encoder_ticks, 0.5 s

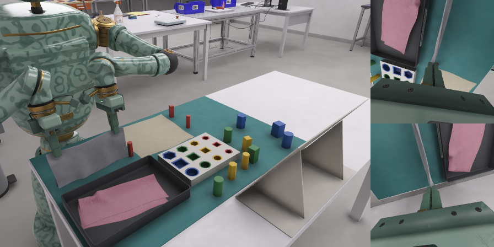R joints 61 29 -50 122 163 162 87, 452 -136 890, 17 0 -99, 99 -1 17, 2. L joints 85 23 -78 114 112 -125 39, 454 56 892, 17 0 -99, -99 1 -17, 2. Torso joints 250. Base. Camera 1198 -311 1367, -64 59 -49, 67 74 1
2743,2376,1480,3435,3900,3895,3034,2,3015,2313,1161,3345,3319,627,2495,2,250,0,0,2048

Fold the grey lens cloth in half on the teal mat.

2717,2375,1480,3446,3884,3883,3040,3,3028,2321,1120,3353,3288,682,2479,3,250,0,0,2048
